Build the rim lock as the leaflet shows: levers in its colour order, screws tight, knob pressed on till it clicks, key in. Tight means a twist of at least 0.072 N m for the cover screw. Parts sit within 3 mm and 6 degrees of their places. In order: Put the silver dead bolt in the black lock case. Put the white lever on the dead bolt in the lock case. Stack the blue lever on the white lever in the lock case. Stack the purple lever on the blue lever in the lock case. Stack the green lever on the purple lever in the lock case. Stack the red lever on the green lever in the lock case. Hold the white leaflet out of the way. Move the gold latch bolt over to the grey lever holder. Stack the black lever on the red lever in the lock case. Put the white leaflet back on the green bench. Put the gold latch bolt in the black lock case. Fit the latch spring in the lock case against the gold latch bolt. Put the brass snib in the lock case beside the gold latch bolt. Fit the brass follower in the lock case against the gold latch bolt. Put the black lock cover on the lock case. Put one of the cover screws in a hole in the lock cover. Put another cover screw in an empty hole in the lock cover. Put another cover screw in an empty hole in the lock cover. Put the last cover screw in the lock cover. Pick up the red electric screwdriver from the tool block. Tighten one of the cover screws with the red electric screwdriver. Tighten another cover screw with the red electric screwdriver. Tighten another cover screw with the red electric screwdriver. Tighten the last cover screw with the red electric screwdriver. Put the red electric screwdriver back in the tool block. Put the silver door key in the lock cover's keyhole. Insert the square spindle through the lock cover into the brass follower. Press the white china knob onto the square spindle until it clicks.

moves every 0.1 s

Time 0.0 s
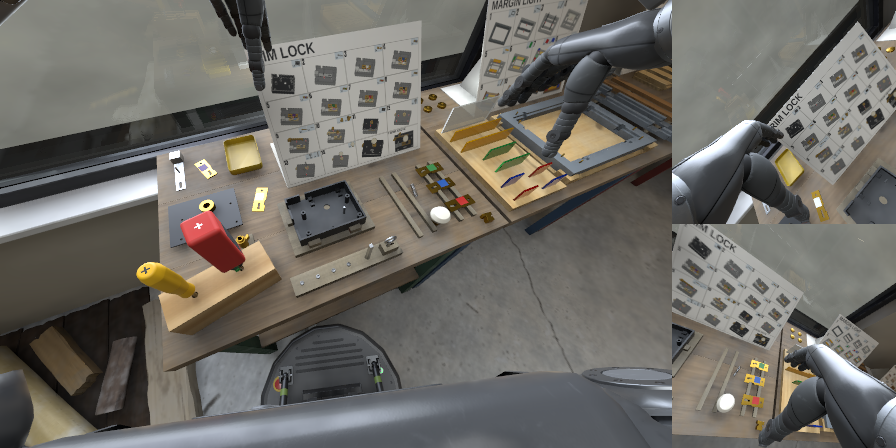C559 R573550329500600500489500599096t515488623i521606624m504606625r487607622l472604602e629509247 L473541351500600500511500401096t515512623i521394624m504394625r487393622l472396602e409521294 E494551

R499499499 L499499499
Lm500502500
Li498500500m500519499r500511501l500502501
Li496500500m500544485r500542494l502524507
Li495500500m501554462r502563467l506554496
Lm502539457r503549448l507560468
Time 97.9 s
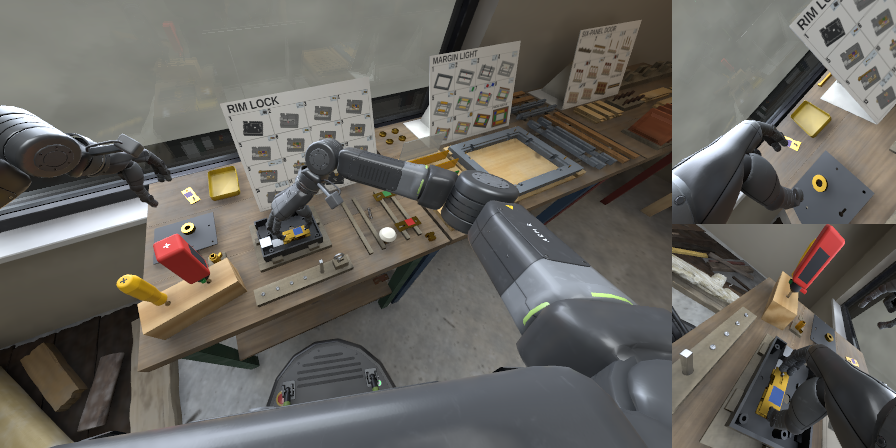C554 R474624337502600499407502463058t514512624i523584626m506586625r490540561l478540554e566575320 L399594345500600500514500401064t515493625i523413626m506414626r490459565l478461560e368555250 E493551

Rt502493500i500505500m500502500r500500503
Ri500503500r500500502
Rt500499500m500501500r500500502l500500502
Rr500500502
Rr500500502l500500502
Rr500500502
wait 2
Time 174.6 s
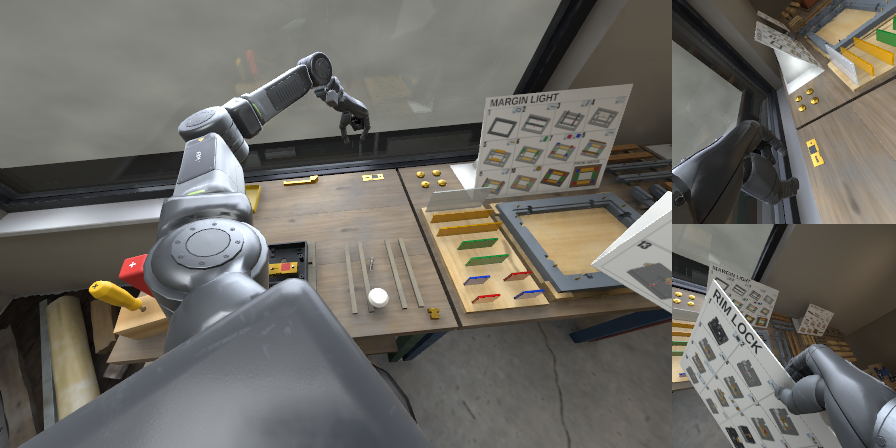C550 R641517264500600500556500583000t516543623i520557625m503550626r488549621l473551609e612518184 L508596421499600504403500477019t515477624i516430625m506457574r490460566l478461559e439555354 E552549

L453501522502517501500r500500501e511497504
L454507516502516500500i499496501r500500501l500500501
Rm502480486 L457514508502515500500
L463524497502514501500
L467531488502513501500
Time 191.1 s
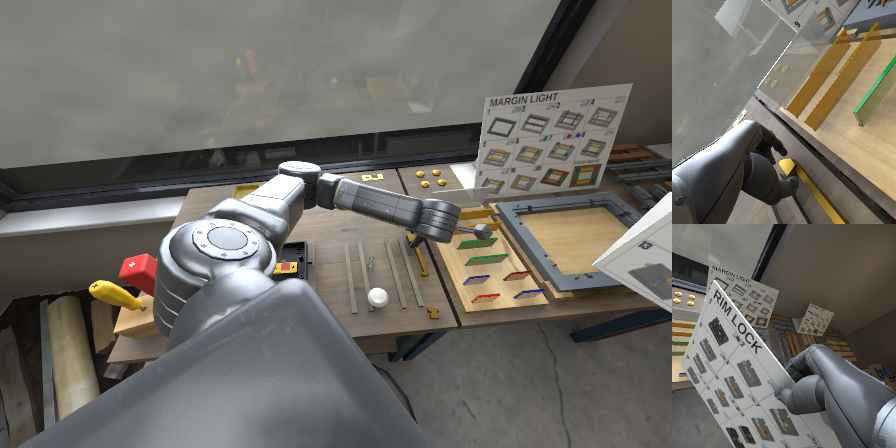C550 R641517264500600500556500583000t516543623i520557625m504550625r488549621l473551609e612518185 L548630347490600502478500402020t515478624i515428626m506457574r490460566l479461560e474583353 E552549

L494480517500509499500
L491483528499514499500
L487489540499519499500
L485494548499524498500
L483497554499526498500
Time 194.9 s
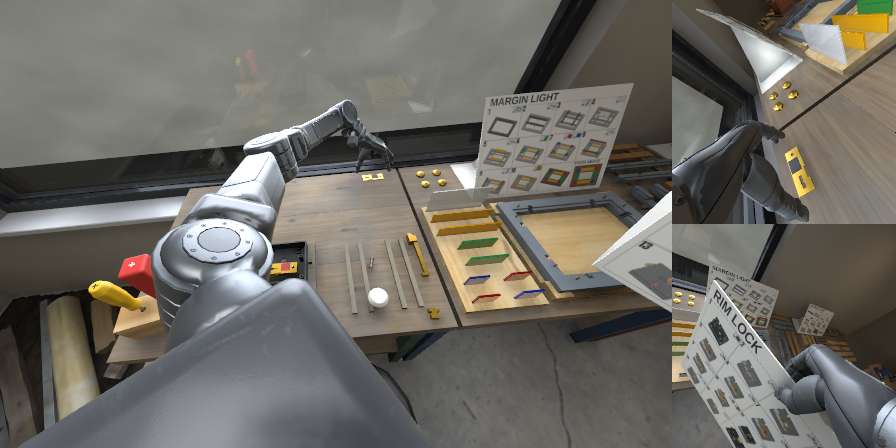C550 R641517264500600500556500583000t516543623i520557625m504550625r488549621l473551609e612517184 L527628421500600500400500491096t515512623i523396625m506395626r490460566l479461560e462569357 E552549

hold
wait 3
Lt500492502i500504501m500503500
L500500499i500505501m500505500
L500502500501500500500i500503500
L500503500501501500500i501499499m500504500
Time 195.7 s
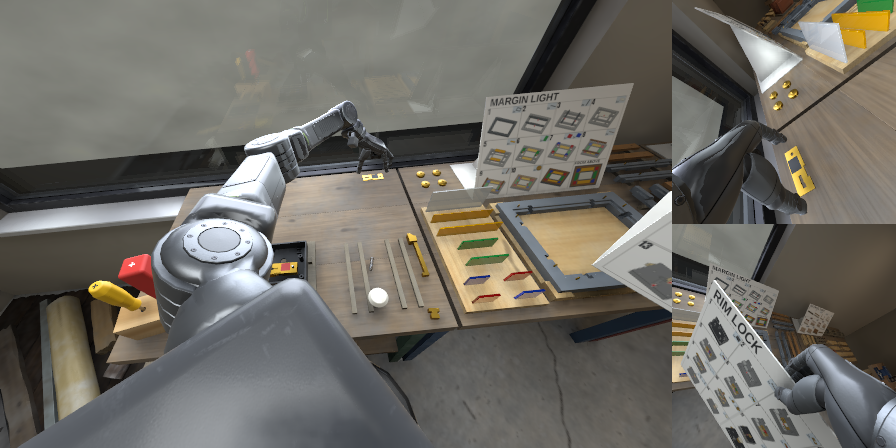C550 R641517264500600500556500583000t516543623i520557625m504550625r488549621l473551609e612517184 L527629421500600500400500491088t515505625i523404627m506399626r490460566l479461560e462570357 E552549

L500504499i501497498m500504500
L501504498i501496498
L500504499t500498500i500493498m501500500
L500503499t500490501i500496499m500503500r500500498l500500498
L499504499t500501500i500497499m500500499r500501500l500501500
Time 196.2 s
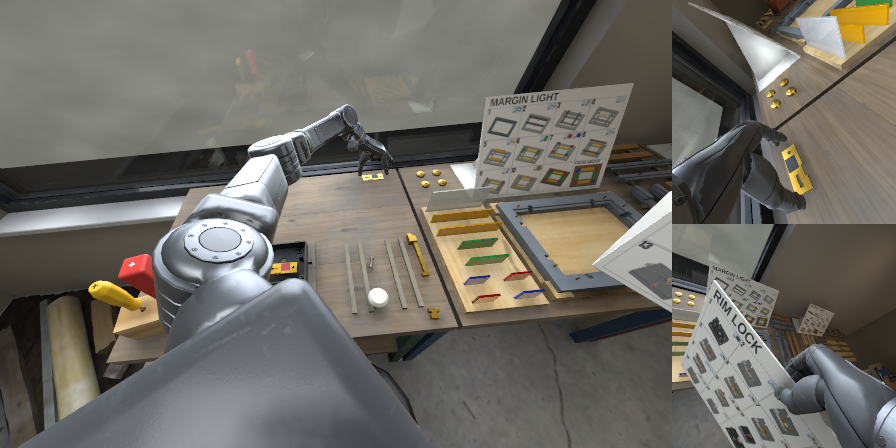C550 R641517264500600500556500583000t516543623i520557625m504550625r488549621l473551609e612517184 L527631421500600500400500492081t515499625i523403627m506403626r490460565l479461559e464571357 E552549

L500504499i500498499l500500501
L499504499i500497498m500499500r500500501l500500501
L500504499
L500504499
L500504498i501496498
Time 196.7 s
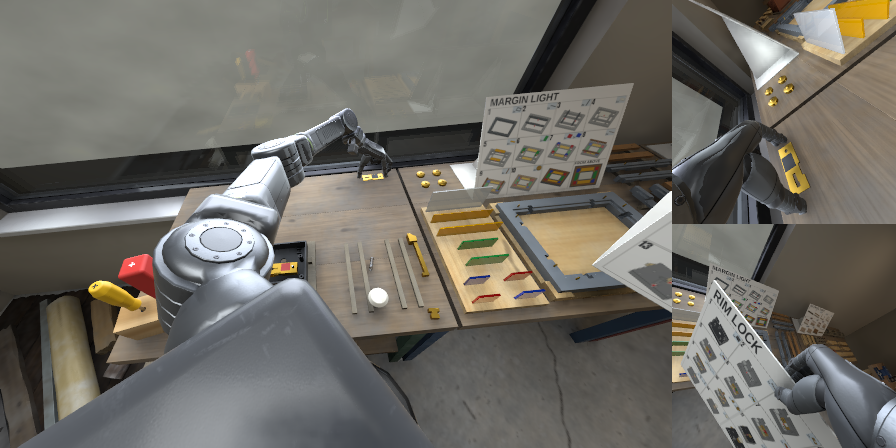C550 R641517264500600500556500583000t516543623i520557625m504550625r488549621l473551609e612517184 L527634421500600500400500492086t515504625i523405627m506402625r490460566l479461560e465572357 E552549

L499504498t501494501i500495499m500504500r500500499l500500499
L499498499t501485502i500499500m500508500r500500497l501500497
Lt501477501i500504501m500512500
Lt501480500i500506501r500500497l501499497
Lt500490499r500500497l501500497
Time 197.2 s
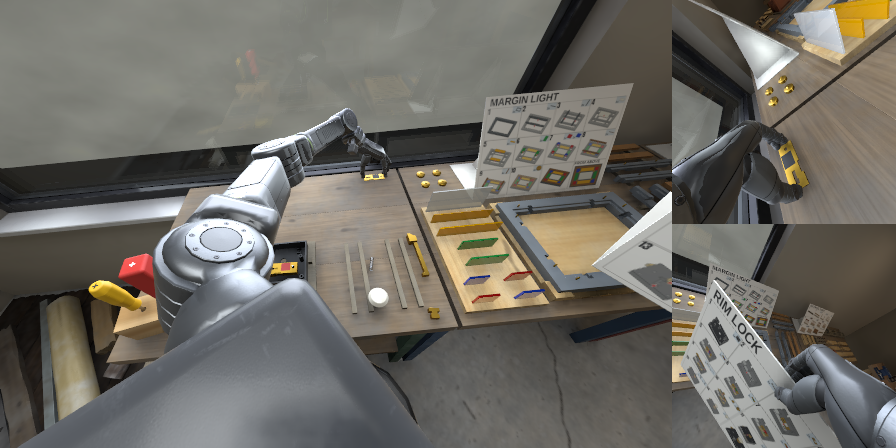C550 R641517264500600500556500583000t516543623i520557625m504550625r488549621l473551609e612517185 L527634421500600501400500492062t515486626i523407628m506411625r490460563l479461556e465572357 E552549

Lt500496499i500501499r500500497l500500498
Lt500499500i500501500r500500497l500500498
Lt500501500i500499500m500502500r500499497l500499498
Lt500495500i500502500m500504500
Lt501494500i500503500m500505500l500499499
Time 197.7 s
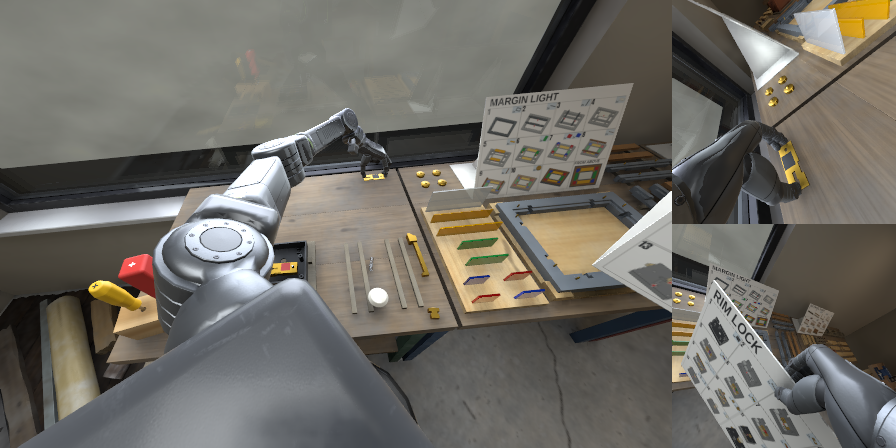C550 R641517264500600500556500583000t516543623i520557625m504550625r488549621l473551609e612517185 L527634421500600501400500492061t515486626i523408627m506412625r491459558l479460553e465572357 E552549

L499501498t501493499i500504500r499499499l500499499
Lt501492499m500506499
Lt501490499i500503500r499499499
Lt501489499i500504500m500507499r500499499
L500498499t501488499m500508499l500499499
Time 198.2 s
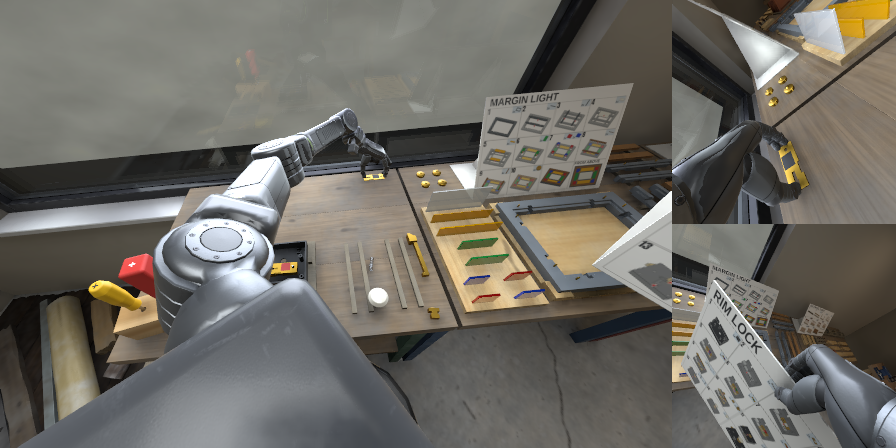C550 R641517264500600500556500583000t516543623i520557625m504550625r488549621l473551609e612517185 L527634421500600501400500492059t515485625i523410627m506412625r490458557l479459552e465572357 E552549

L499497499i500504501r500499499
L499496499r500499499
L499491498t501488499
L499486498
L499483499
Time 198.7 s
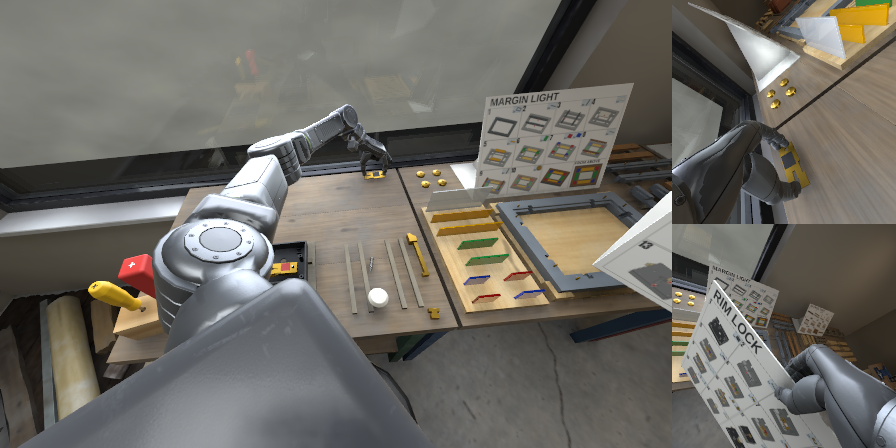C550 R641517264500600500556500583000t516543623i520557625m504550625r488549621l473551609e612517184 L527630421500600501400500492057t515484626i523414628m506411625r490457556l478458551e463571357 E552549

L499483499
L500486499
L500490499
L500494499
hold
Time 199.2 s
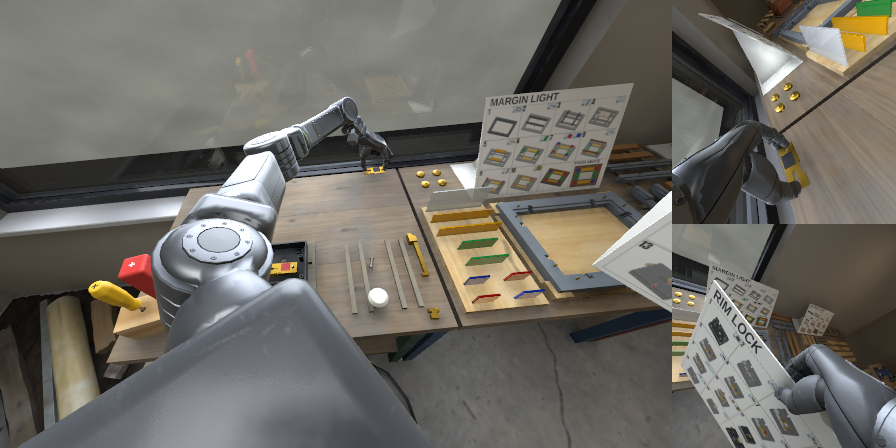C550 R641517264500600500556500583000t516543623i520557625m504550625r488549621l473551609e612517184 L527626421500600501400500492057t515484626i523414628m506411625r490457556l478458551e462569357 E552549

hold
hold
L500498498
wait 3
L501497495
L502495489
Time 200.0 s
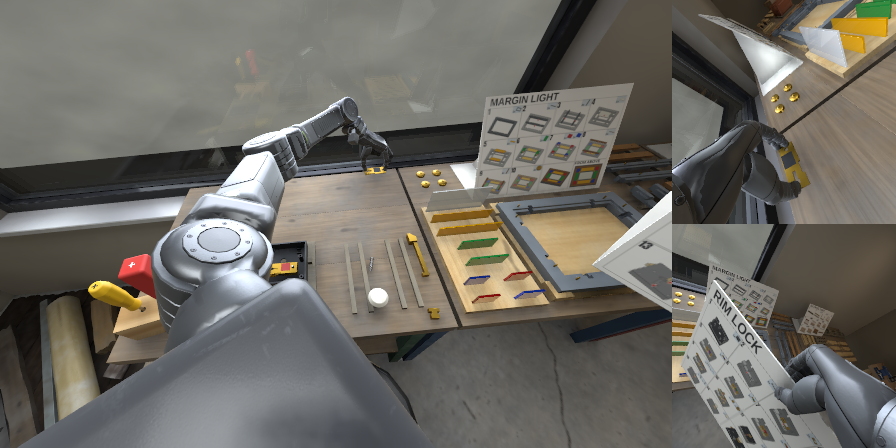C550 R641517264500600500556500583000t516543623i520557625m504550625r488549621l473551609e612517184 L528625420500600500400500492057t515484626i523414628m506411625r490457556l478458551e461569357 E552549

L505492479
L507489470
L509487462
L511485457
L512485454
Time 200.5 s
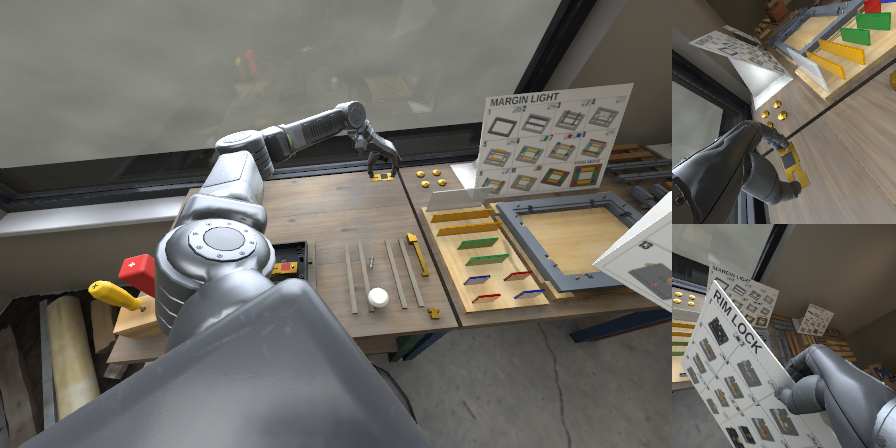C550 R641517264500600500556500583000t516543623i520557625m504550625r488549621l473551609e612517184 L532620403500600501400500492057t515484626i523414628m506411625r490457556l478458551e449567356 E552549

L512484454e483489498
L511485455e486488498
L511484456
L510486460
L509488465
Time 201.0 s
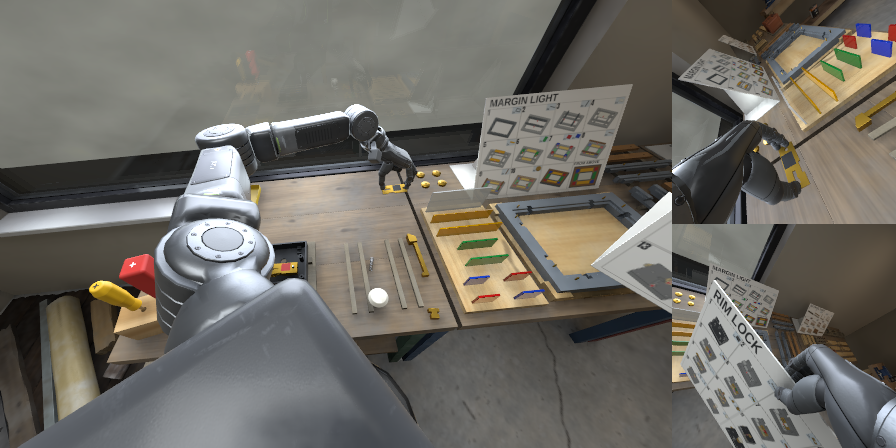C550 R641517264500600500556500583000t516543623i520557625m504550625r488549621l473551609e612518185 L538613382500600501400500492057t515484626i523414628m506411625r490457556l478458551e441562355 E552549

L506491475
L504494484
L502496492
L500498497
hold
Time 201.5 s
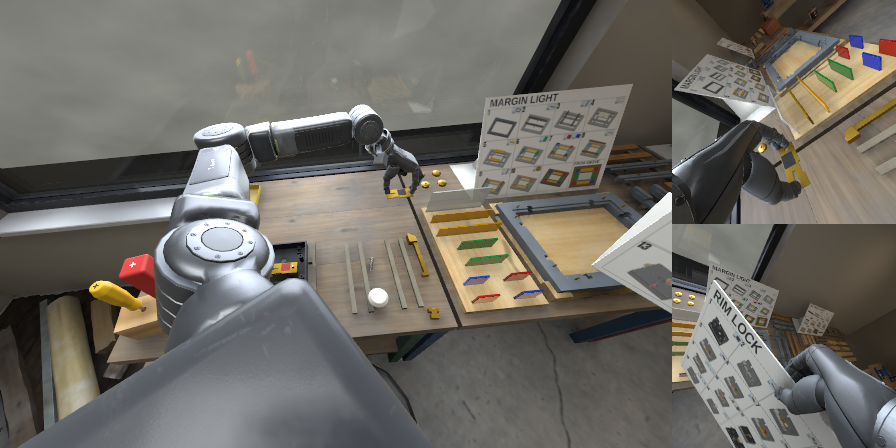C550 R641517264500600500556500583000t516543623i520557625m504550625r488549621l473551609e612518185 L540612376500600501400500492057t515484626i523414628m506411625r490457556l478458551e441562354 E552549

hold
hold
hold
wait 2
B498502504
B493506516
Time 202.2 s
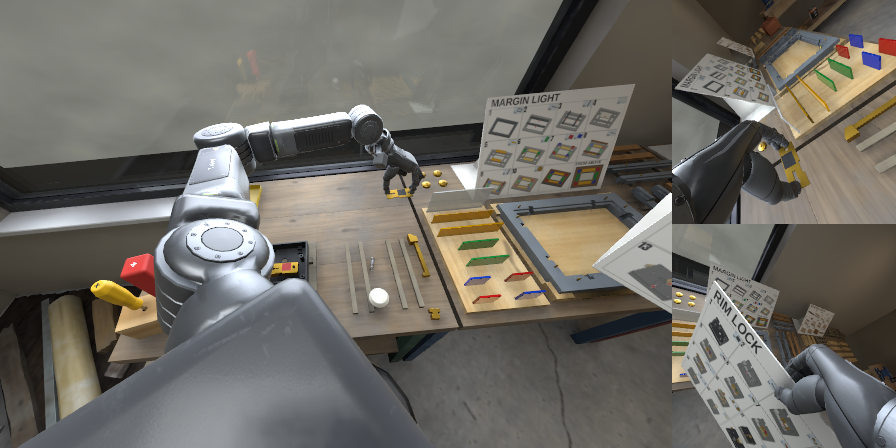C550 R641518264500600500556500583000t516543623i520557625m504550625r488549621l473551609e612518184 L539612376500600500400500492057t515484626i523414628m506411625r490457556l478458551e441562355 E552549

L498499500 B486513533
B478519550
B473523561
B470524567
B470525567
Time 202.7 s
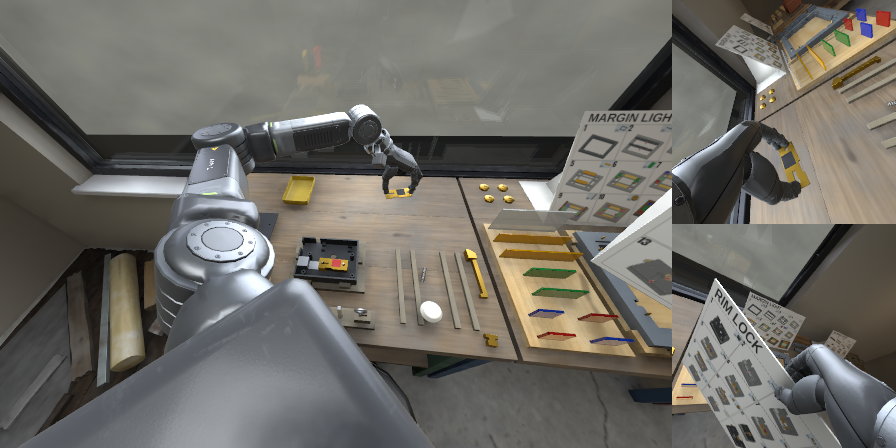C550 R640517264501600500556500583000t516543623i520557624m504550625r488549621l473551609e613517180 L539612376500600500400500492057t515484626i523414628m506411625r490457556l478458551e446561355 E552549

B472523562
B477519552
B484513537
B492508521
B496505511
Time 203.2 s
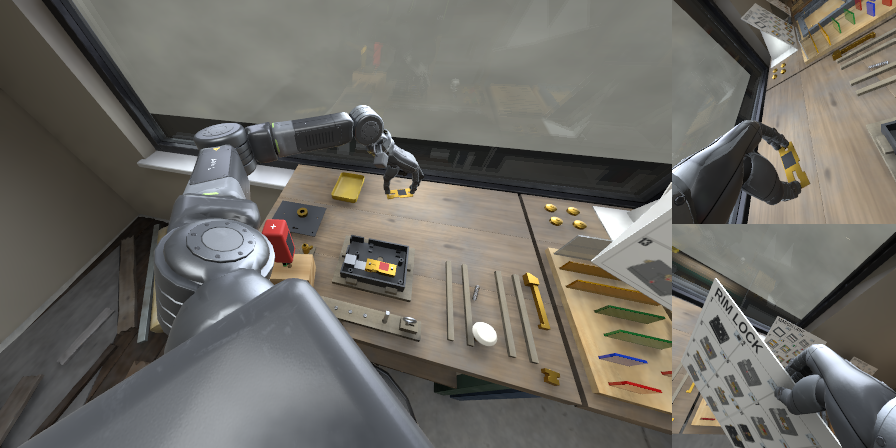C550 R642517264501600500556500583000t516543623i520557624m504550625r488549621l473551609e614518184 L541612376501600500400501492057t515484626i523414628m506411625r490457556l478458551e443562355 E552549

L503499499500500501500 B496510518
B491519535
B487529551
B483535562
B481538567
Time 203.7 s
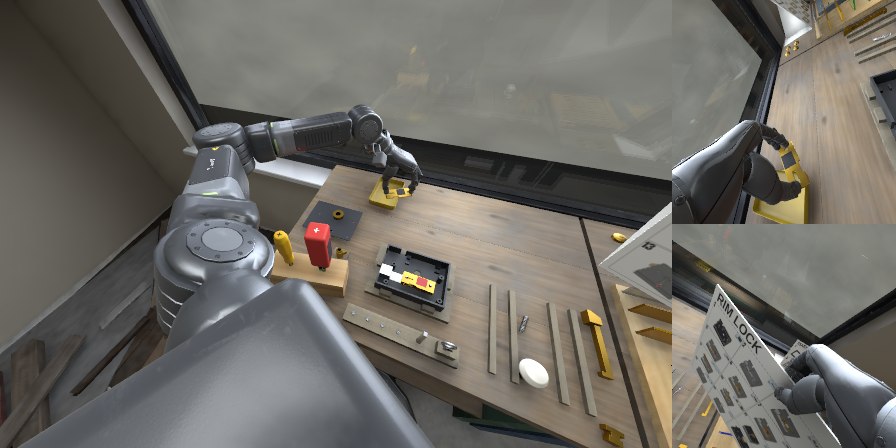C550 R640517264500600500556500583000t516543623i520557625m504549625r488549621l473551609e612517180 L539612376500600500400500492057t515484626i523414628m506411625r490457556l478458551e445562355 E552549

B481536566
B484532558
B488524545
B493516529
B497506512
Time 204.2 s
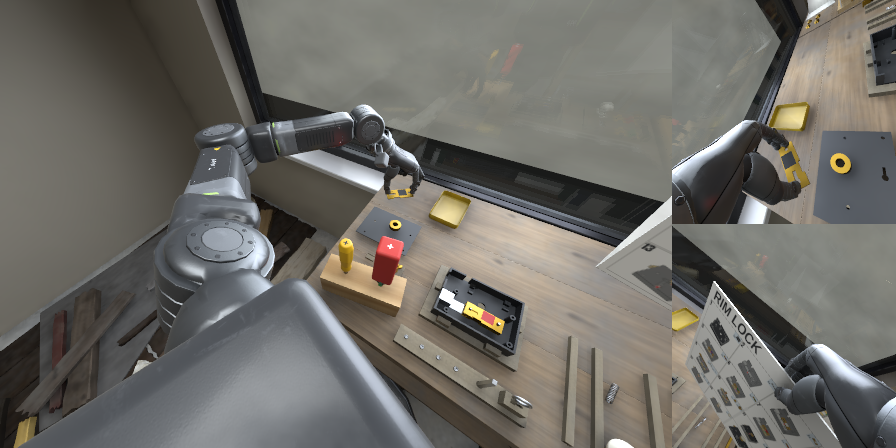C550 R642517263501600500556500583000t516543623i520557624m504550625r488549621l473551609e614518183 L541612376500600500400500492057t515484626i523414628m506411625r490457556l478458551e443562354 E552549

hold
hold
hold
hold
hold
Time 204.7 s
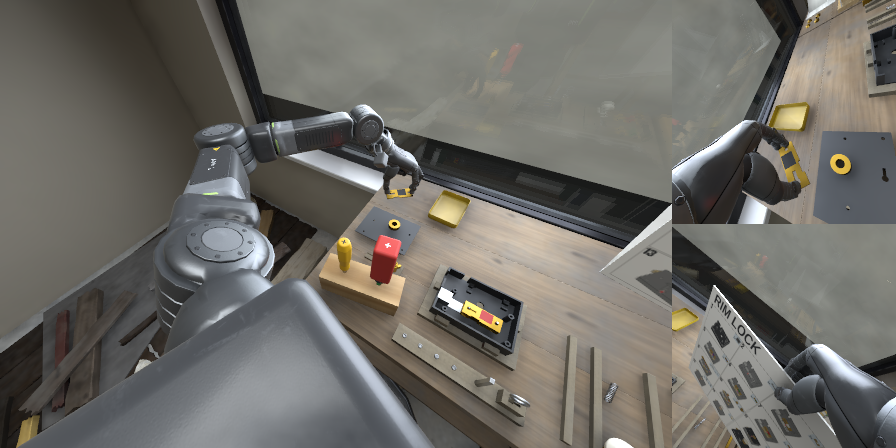C550 R641517264500600500556500583000t516542623i520557624m504550625r488549621l473551609e612518185 L540612376500600500400500492057t515484626i523414628m506411625r490457556l478458551e441562355 E552549

hold
hold
hold
E498501
E482501
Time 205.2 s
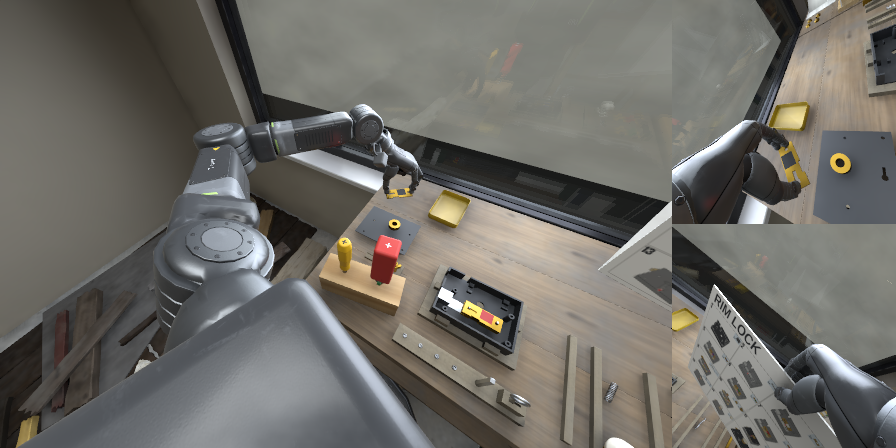C550 R641517265500600500555500583000t516542623i520557624m504550625r488549621l473551609e612518185 L539612376500600500400500491057t515484626i523414628m506411625r490457556l478458551e440562354 E552549

E453502
E419503
E388504
E367504
E359505
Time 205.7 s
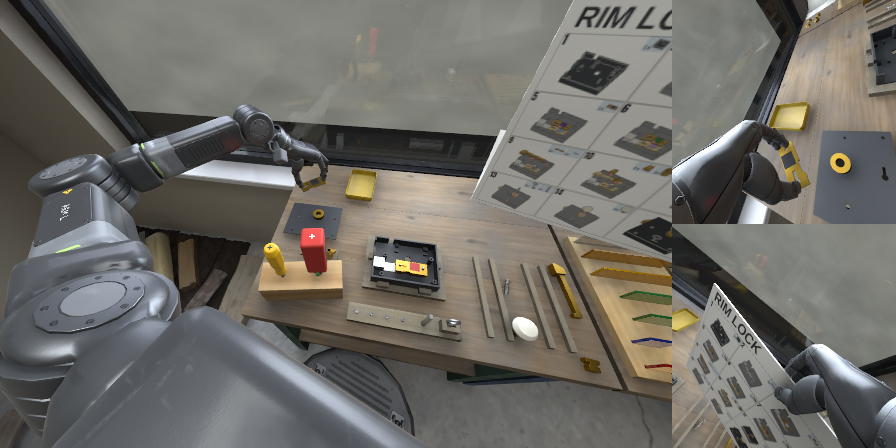C553 R609517327500600500509500600000t516542623i520557624m504550625r488549621l473551609e622517244 L467611377500600500417500445057t515484626i523414628m506411625r490457556l478458551e391561311 E524550

E366505
E386504
E417503
hold
hold
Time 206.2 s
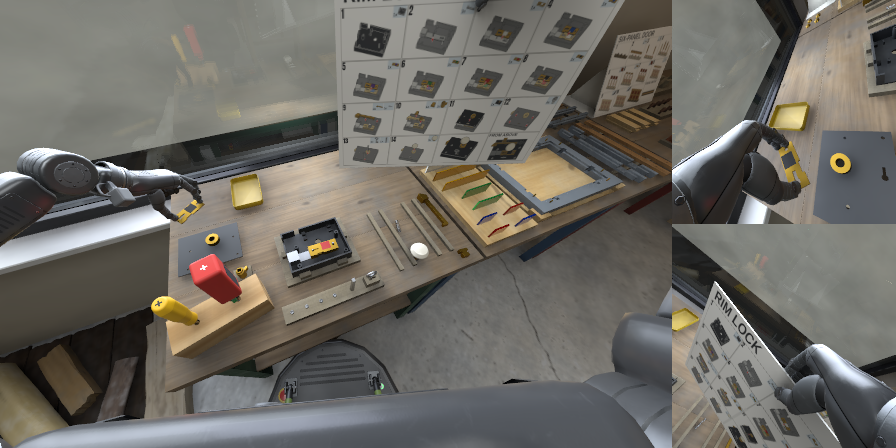C554 R552516368500600500461500592000t516542623i520557624m504550625r488549621l473551609e603517301 L403611344500600500453500412057t515484626i523414628m506411625r490457556l478458551e367561249 E495551

hold
hold
hold
hold
hold
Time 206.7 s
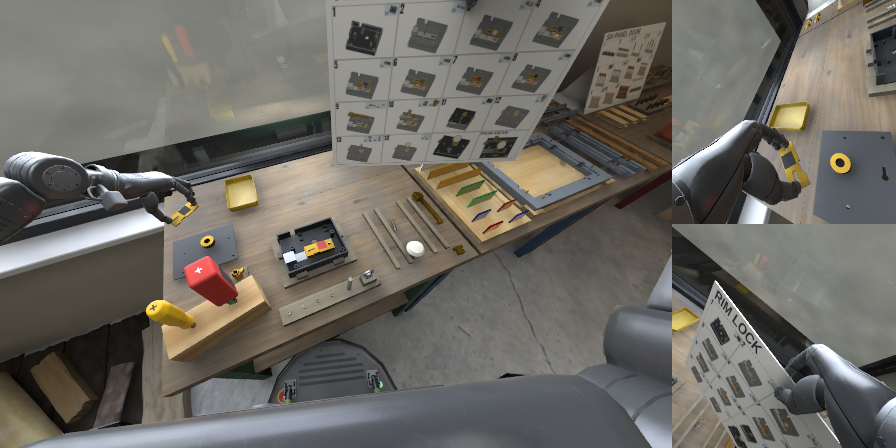C554 R550516369500600500459500591000t516543623i520557624m504550625r488549621l473551609e602517302 L401611343500600500454500411057t515484626i523414628m506411625r490457556l478458551e367561247 E494551

L506499498500501500500
L514499497500503500500
L525499495500506499500
L535500493500508499500
L545501491499510499500
